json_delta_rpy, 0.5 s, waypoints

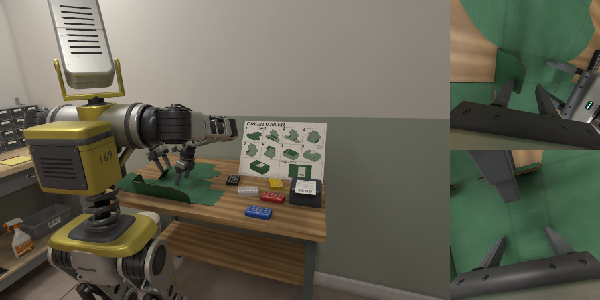R 498 -20 17, 5 31 -95, 99 -16 0, 80. L 513 70 63, -8 -41 -91, -16 -89 42, 45. Base. Camera -550 -503 519, 93 22 -30, 22 -98 -5

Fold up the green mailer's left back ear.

{"right": {"position": {"x": -2.4, "y": -0.9, "z": -11.9}, "rotation": {"roll": -0.4, "pitch": 0.0, "yaw": 0.2}}, "left": {"position": {"x": -2.2, "y": -15.7, "z": -30.7}, "rotation": {"roll": -0.3, "pitch": -0.1, "yaw": 0.0}}, "base": {"forward": 0.0, "left": 0.2, "turn_left": 0.0}}
